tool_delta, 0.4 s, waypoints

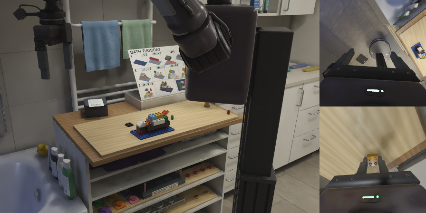R 282 586 1642, 1 100 0, 5 0 100, 30. L -278 194 805, 0 100 0, 21 0 98, 110. Base. Camera 618, 0 35 94, 100 -1 0

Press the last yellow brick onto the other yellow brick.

R505494475500500499470 L500500500 B500500500
